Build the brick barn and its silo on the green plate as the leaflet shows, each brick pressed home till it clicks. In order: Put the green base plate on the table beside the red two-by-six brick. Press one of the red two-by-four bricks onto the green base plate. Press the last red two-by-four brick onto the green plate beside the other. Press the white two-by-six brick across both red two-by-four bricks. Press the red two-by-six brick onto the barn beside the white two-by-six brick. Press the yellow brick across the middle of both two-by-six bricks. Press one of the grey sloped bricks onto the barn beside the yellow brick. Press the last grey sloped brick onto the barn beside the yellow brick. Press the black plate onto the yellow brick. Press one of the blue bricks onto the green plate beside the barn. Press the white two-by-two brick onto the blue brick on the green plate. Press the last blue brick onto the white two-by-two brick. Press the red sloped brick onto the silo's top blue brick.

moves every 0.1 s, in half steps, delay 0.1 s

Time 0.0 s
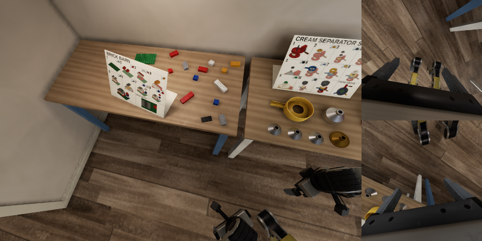C566 R598683256500600500414500449110e669641260 L528688222500600500586500552110e484646167

hold
R509502508498508499500
R523504521497522498500
R539506536492542498500
R552508546490562497500
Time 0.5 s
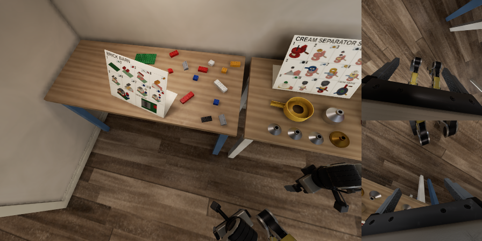C566 R601684259501600498409500458110e671642260 L528688222500600500586500552110e484646167

R555510552488572497500
R557510553487574499500
R557510553486574501500e545520480
R555508552487574502500e540518480
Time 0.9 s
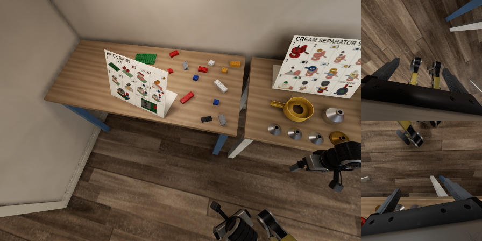C566 R613686270498599488401499510110e680647257 L528688222500600500586500552110e484646167

R554508554488574504500e539520479
R553510556490574505500
R552510557489574507500
R552508557490574508500
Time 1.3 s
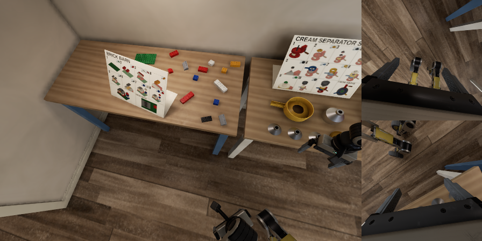C566 R625688282487598483421500561110e689652253 L528688222500600500586500552110e484646167

R552508557492574509500
R551508559495574511500
R552510560497574512500
R554510561497576512500
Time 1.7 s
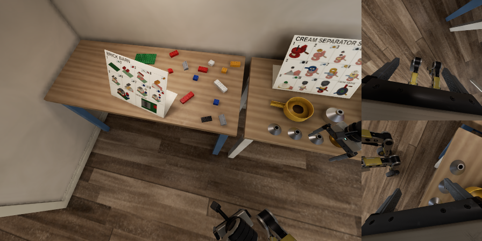C566 R636689294471595489465500594110e696657248 L528688222500600500586500552110e484646167

R555508564499576513500
R555508564501574514500
R555508564502572513500
R555508564504572512500
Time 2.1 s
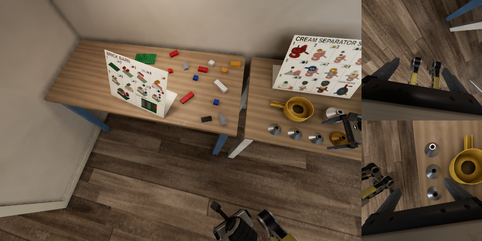C566 R648691308460591508520500598110e701661243 L528688222500600500586500552110e484646167

R550506556504558509500
R541506544503540507500
R524504526503520502500
R510502511503508499500
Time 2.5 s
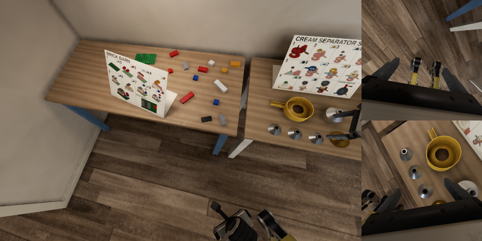C566 R657693319461588525555501583110e704663240 L528688222500600500586500552110e484646167

hold
hold
hold
B502500501
B506500502
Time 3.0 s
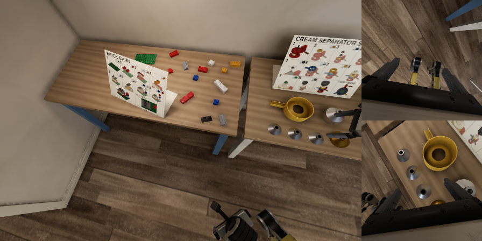C566 R658693319461588527557500582110e704664240 L528688222500600500586500552110e484646167

B512500505
B519500507
B526500510
B532500512
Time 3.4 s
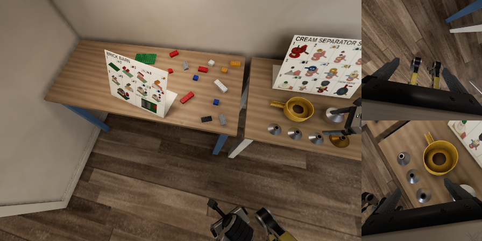C566 R654693324461588526555500583110e700664245 L525688225500600500585500553110e481646169

B537501514
B542501516
B548501518
B553501519
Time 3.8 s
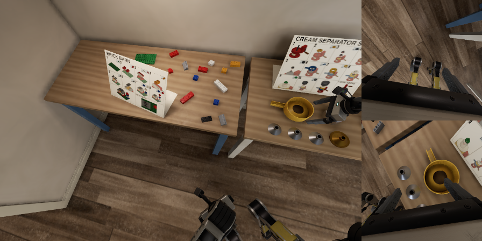C566 R638693339460588525552500585110e688664262 L513688235500600500583500556110e472646177

B557501521
B560501523
B564501525
R497500500 B567502525
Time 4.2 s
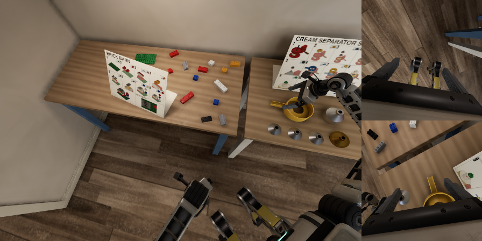C566 R614693361459588522546500589110e668664287 L496688250500600500579500561110e458646189

B570502526
L498500499 B571502527
B573502528
B574502528
